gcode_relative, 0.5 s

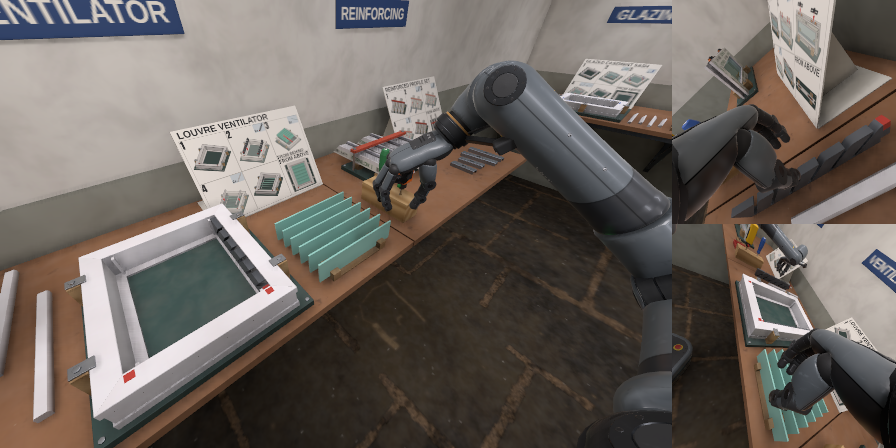R 509 -229 218, 3 2 -100, 23 97 3, 34, tips 17 21 124, 26 72 125, 6 73 125, -13 40 67. L 468 645 82, 0 2 -100, 49 -87 -2, 42, tips 17 -18 124, 26 -76 124, 6 -76 125, -13 -40 67. Base. Camera 134 -18 499, 76 -16 -63, -21 -98 0

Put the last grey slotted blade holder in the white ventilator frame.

T2 G91 G1 X4.5 Y-3.5 Z-9.1 A0.0 B0.0 C-0.5 S31.2
T2 M100 (thumb) 0.0 -7.6 0.2
T2 M100 (index) -0.9 6.9 0.3
T2 M100 (middle) 0.0 7.3 -0.5
